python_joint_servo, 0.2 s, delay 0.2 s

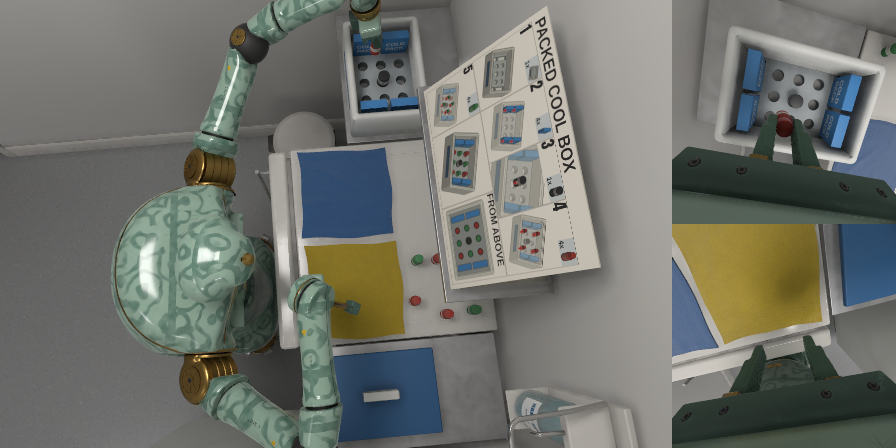R joints 141 31 -86 122 -92 113 -124, 377 -89 152, 0 0 -100, 0 -100 0, 50. L joints 153 65 -111 63 -127 126 -46, 561 558 208, 26 0 -97, 3 -100 1, 20. Torso joints 152. Base. Camera 423 -138 1277, 1 21 -98, 100 -5 0
right.servo_j([2.464, 0.541, -1.495, 2.137, -1.602, 1.968, -2.159])
right.gripper.move(0.050)
left.servo_j([2.672, 1.135, -1.936, 1.103, -2.208, 2.204, -0.807])
left.gripper.move(0.020)
torso.move(0.152)
base.move(0.000, 0.000, 0.000)

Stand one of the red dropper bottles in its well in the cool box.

left.servo_j([2.629, 1.239, -1.919, 1.203, -2.209, 2.131, -0.761])
left.gripper.move(0.010)
